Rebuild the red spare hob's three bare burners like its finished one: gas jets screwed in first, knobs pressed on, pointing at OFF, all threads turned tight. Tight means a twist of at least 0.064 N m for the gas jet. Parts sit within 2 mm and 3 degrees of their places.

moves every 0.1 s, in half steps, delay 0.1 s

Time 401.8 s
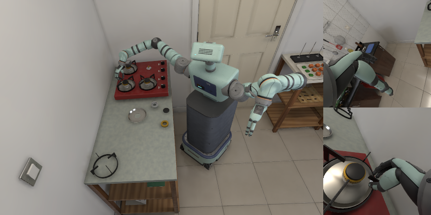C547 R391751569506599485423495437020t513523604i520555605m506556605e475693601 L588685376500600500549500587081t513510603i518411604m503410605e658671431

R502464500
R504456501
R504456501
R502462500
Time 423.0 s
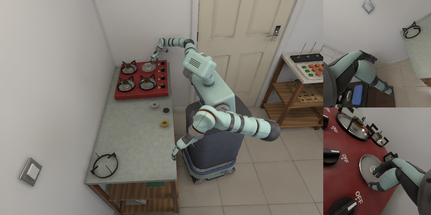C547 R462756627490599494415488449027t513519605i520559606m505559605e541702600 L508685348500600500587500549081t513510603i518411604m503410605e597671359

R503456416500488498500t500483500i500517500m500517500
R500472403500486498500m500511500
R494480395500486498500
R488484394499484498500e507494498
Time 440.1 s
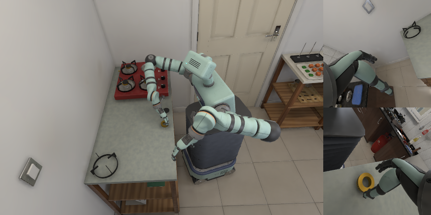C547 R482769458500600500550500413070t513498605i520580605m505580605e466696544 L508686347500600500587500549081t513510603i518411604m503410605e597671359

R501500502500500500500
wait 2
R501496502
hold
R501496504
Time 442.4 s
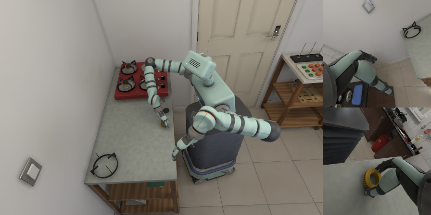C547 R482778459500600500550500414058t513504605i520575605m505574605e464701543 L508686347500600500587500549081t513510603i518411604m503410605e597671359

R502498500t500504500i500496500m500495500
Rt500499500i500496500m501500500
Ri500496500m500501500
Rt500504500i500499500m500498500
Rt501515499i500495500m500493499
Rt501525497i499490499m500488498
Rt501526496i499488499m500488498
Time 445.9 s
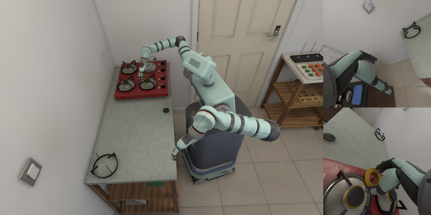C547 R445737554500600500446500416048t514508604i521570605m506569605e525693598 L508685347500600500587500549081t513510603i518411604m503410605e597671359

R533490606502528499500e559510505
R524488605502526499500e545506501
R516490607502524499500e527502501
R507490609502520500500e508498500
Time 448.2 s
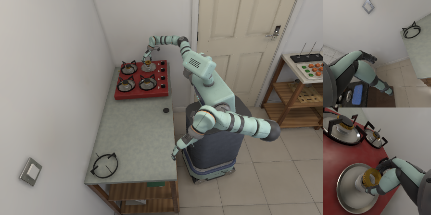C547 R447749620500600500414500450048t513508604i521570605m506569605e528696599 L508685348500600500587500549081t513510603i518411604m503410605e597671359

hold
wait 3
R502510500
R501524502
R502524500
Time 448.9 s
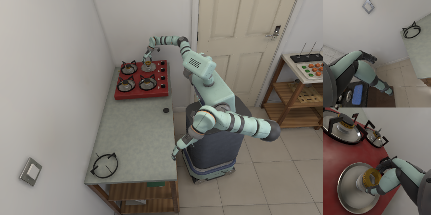C547 R447752621500600500414500450048t513508604i521570605m506569605e528696599 L508685348500600500587500549081t513510603i518411604m503410605e597671359

R502518499
R502508499
hold
hold
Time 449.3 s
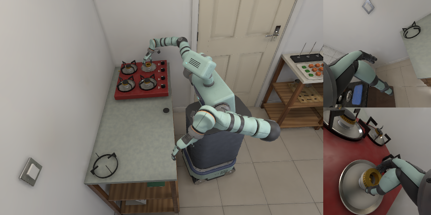C547 R447756621500600500414500450048t513508604i521570605m506569605e527696599 L508685348500600500587500549081t513510603i518411604m503410605e597671359

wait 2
Rt501513499i498493500m500493499
Rt500501500i500499500m500499500
Rt500499500i500501500m500501500
Rt500499500i500502500m500502500
Rt500499500i500502500m500502500
Rt500498500i500503500m500503500
Rt500492500i500508500m500508500
Rt500493500i500506500
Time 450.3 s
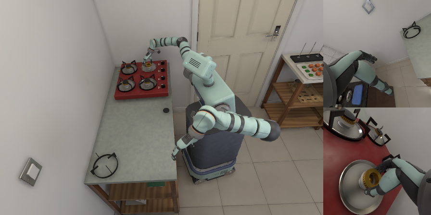C547 R447756621500600500414500450056t513504604i521574605m505573605e527696599 L508685348500600500587500549081t513510603i518411604m503410605e597671359

Rt500496500
hold
Rt500501500
hold
R502490499
R502478499
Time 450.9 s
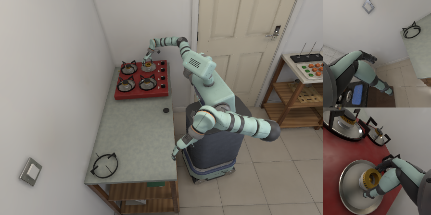C547 R447756621500600500414500450067t513499604i521579605m506579605e527696599 L508685348500600500587500549081t513510603i518411604m503410605e597671359

R503462495500496500500t500502500i499499500m500499500e506502501
R507446487500490500500t500511501i499495501m500495500
R512446468500484500500t500503500i500499500m500499500
R520454439500478500500t500511500i500495500m500494500
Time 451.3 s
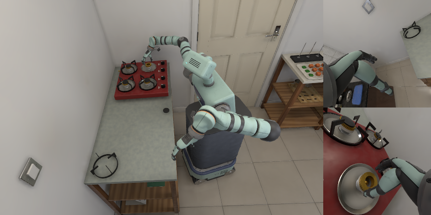C547 R447748620500600500415500447062t513502605i520577606m505578605e529696599 L508685348500600500587500549081t513510603i518411604m503410605e597671359

R526466416500476500500t500496499i500501499m500501500
R529480402498474500500m500501500e539504502
R526488397498470500500e529508501
R522492398498470500500i500501500e516504500
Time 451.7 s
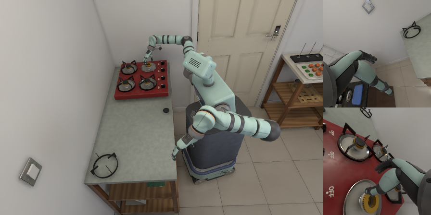C547 R452741603500600501426500432059t513505604i520576605m505576605e537696599 L508685348500600500587500549081t513510603i518411604m503410605e597671359

R515496403498468500500t500499500e502500500
R508496411498466500500e487500501
R504494414498464500500e475498500
R501496416498462500500e465496499
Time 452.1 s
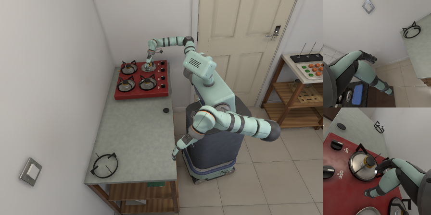C547 R456740582499600501445501417062t513502604i520577605m506577605e539696599 L508685347500600500587500549081t513510603i518411604m503410605e597671359

R501496418498462500500e461494498
R501494418498464500500e462490496
R504494419498464500500e456492495
R505494423500464500500e456492493
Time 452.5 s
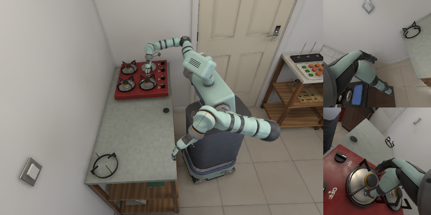C547 R456740563500600501471500404062t513502604i520577605m506577605e531695599 L508685348500600500587500549081t513510603i518411604m503410605e597671359

R507494425500464500500e454494492
R509496426498464500500
R511494426498464500500
R515496427498466500500
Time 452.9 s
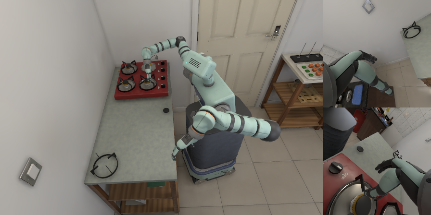C547 R457739546500600501498501400062t513502604i520577605m506577605e521693597 L508685347500600500587500549081t513510603i518411604m503410605e597671359

R517496428500466500500
R520494429500464500500
R530494425498464500500
R539494419498464500500
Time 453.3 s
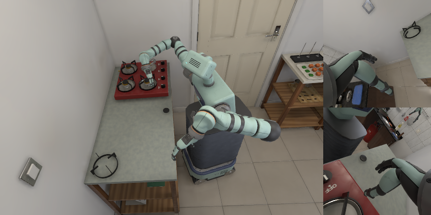C547 R460739530500600501526501403062t513502604i520577605m506577605e511690593 L508685347500600500587500549081t513510603i518411604m503410605e597671359

R549494415498466501500
R557496414498466501500
R563502415500466500500
R564514419500466500500
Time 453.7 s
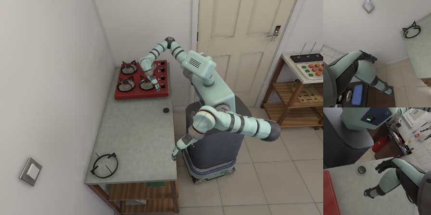C547 R471739511499600500551501414062t513502604i520577605m506577605e500688587 L508685347500600500587500549081t513510603i518411604m503410605e597671359

R557536430498466500500e441490450
R547562444498466500500
R532580463498466500500
R518586480498468500500
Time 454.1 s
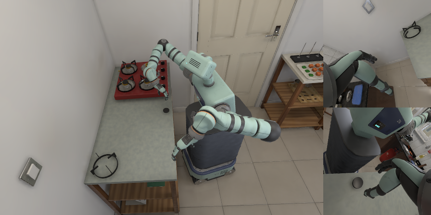C547 R483747495499600501572501430062t513502604i520577605m506577605e487686576 L508686347500600500587500549081t513510603i518411604m503410605e597671359

R508578494498474500500
R504564499500478500500
R501548502500486500500
R501532502500494502500
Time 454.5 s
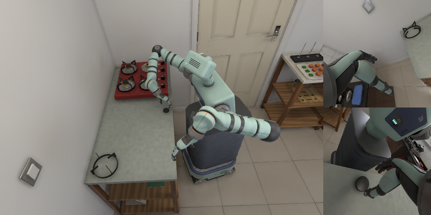C547 R485765492500600500585500447062t513502604i520577605m506577605e477693568 L508686347500600500587500549081t513510603i518411604m503410605e597671359

R502516500500498502500
hold
R501498502
R501498502
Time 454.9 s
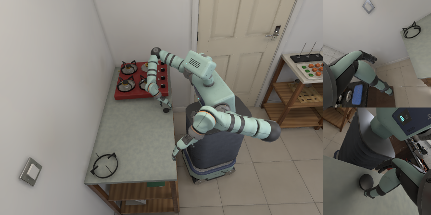C547 R485770493500600500587500450062t513502604i520577605m506577605e476695566 L508685347500600500587500549081t513510603i518411604m503410605e597671359

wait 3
R501498502
R501498504
hold
hold
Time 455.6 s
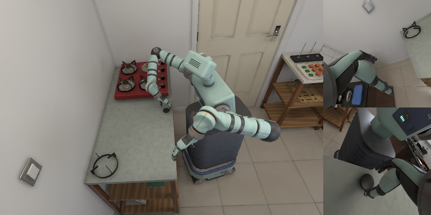C547 R485770493500600500587500450062t513502604i520577605m506577605e476695567 L508686347500600500587500549081t513510603i518411604m503410605e597671359

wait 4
R502508500
R500520500
R500526500
R502528500t500504500i500496500m500497500
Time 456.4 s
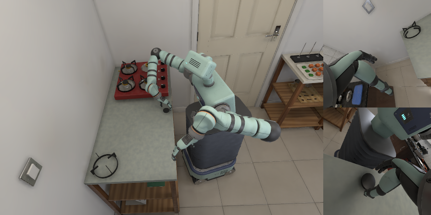C547 R485772493500600500587500450062t513502604i520577605m506577605e475697566 L508685347500600500587500549081t513510603i518411604m503410605e597671359

R502524500t500506500i500494500m500495500
R502516500t500506500i500494500m500495500
Rt500506500i500494500m500495500
Rt500505500i500495500m500495500
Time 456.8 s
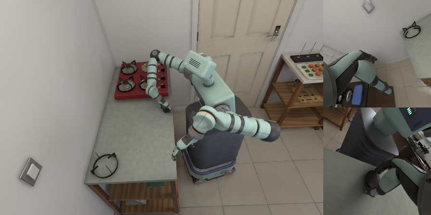C547 R485778493500600500587500450053t513507604i520571605m505573605e474700565 L508686347500600500587500549081t513510603i518411604m503410605e597671359

Rt500505500i500495500m500495500
Rt499500500i500500501m500495500
Rt500504500i500498500m500498500
Rt501514499i499494500m500495499
Rt502523496i499489498m500491497
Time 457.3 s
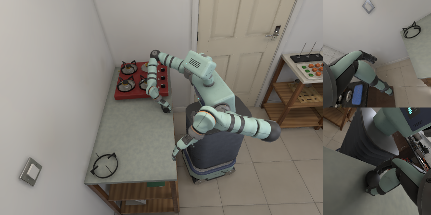C547 R485778493500600500587500450045t513510604i520568606m505568606e474700565 L508686347500600500587500549081t513510603i518411604m503410605e597671359

Rt502526495i499488498m500489497
Ri499486498m500487497
Rt501525494
R502496500
R502486500t502526494e500490498
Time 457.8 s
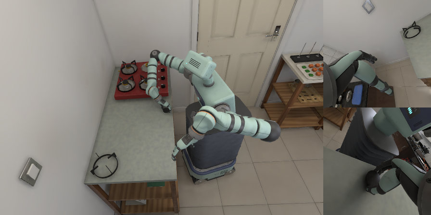C547 R485778493500600500587500450043t513512604i520567605m506567605e474700565 L508686347500600500587500549081t513510603i518411604m503410605e597671359

R501470502500504500500e507482504
R501454502500510500500e515478514
R501438502500516500500e521474522
R501422504500524500500e533468531
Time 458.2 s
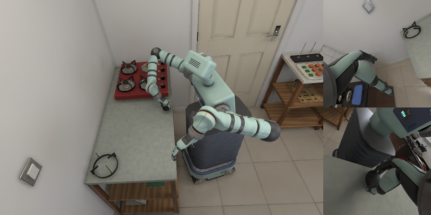C547 R485771493500600500584500446043t513512604i520567606m506567605e476696566 L508686347500600500587500549081t513510603i518411604m503410605e598671359

R496408509498528500500e544464538
R484406523498530500500
R472412538500532498500
R457430555500534498500
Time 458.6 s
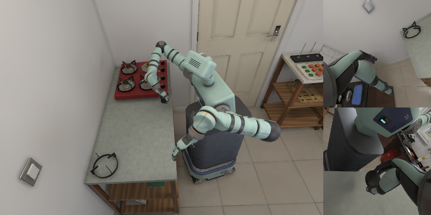C547 R482751496500600500570500428043t513512604i520567606m506567605e486689576 L508686347500600500587500549081t513510603i518411604m503410605e597671359

R447454571500534500500
R440474582500532500500
R439488585502532500500
R446496589502534500500
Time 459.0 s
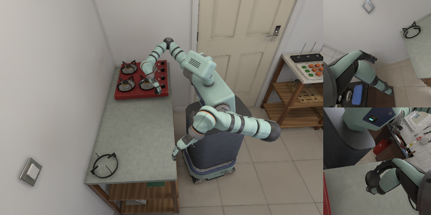C547 R470743512500600499549499413043t513512604i520567606m506567605e499688587 L508685347500600500587500549081t513510603i518411604m503410605e597671359

R454496589502534500500
R464496584502534500500
R472496575502534500500
R481496574502536500500
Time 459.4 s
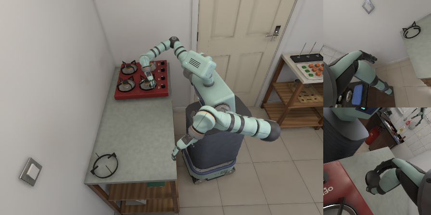C547 R460742531500600499525499403043t513512604i520567606m506567605e510691593 L508685347500600500587500549081t513510603i518411604m503410605e597671359

R485494573502536500500
R489494574502536500500
R493494575500536500500e544514513
R496494573500536500500
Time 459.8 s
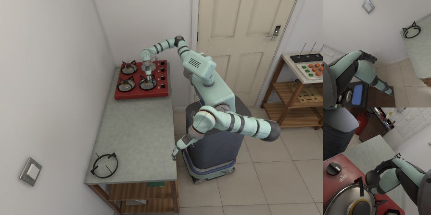C547 R457741547500600500497500400043t513512604i520567606m506567605e520692597 L508685347500600500587500549081t513510603i518411604m503410605e597671359

R496494573502534500500
R498494578502536500500
R500492579502536500500
R502492579502534500500
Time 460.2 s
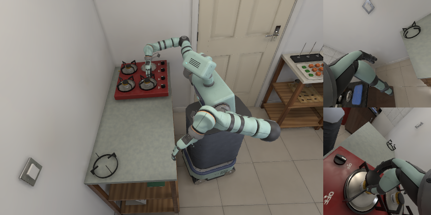C547 R455741564500600500470500405043t513512604i520567606m506567605e530694599 L508685348500600500587500549081t513510603i518411604m503410605e597671359

R504492580500536500500e532512504
R504492580500536500500
R501492583502536500500
R496494588502534500500t504525494
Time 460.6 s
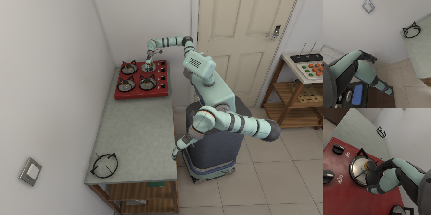C547 R455740582500600499445500417043t513512604i520567606m506567605e538696599 L508685348500600500587500549081t513510603i518411604m503410605e597671359

R489492592502532500500
R482492594502530500500
R477494597500530500500e469502500
R476500593500528500500
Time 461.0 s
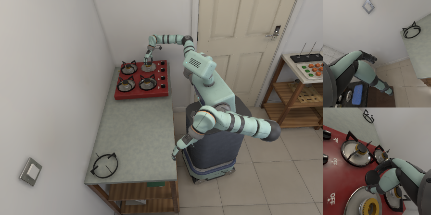C547 R452739603500600499426500433043t515512604i520567606m506567605e537694599 L508685348500600500587500549081t513510603i518411604m503410605e597671358

R479508583502524500500t500525494
R485522560504520501500
R491532537504516501500
R496528515502510500500
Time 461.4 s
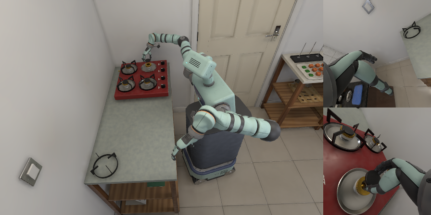C547 R447743619500600500415500447043t514512604i520567606m506567605e529695599 L508685348500600500587500549081t513510603i518411604m503410605e597671358

R500520502
R500508498
hold
hold
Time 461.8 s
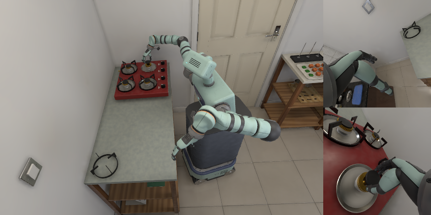C547 R447748621500600500414500449043t514512604i520567606m506567605e528695599 L508685348500600500587500549081t513510603i518411604m503410605e597671359

hold
hold
R503496497
R503494495
R503494497
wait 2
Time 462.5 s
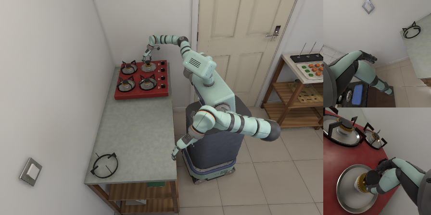C547 R447747620500600500414500449043t514512604i520567606m506567605e528695599 L508685348500600500587500549081t513510603i518411604m503410605e597671359

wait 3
R502508500
R502520500
R502522500
R502516500
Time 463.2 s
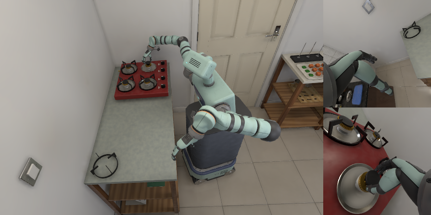C547 R447750620500600500414500449043t514512604i520567606m506567605e528695599 L508685348500600500587500549081t513510603i518411604m503410605e597671359

R502506499
R502500499
hold
Rt500525494
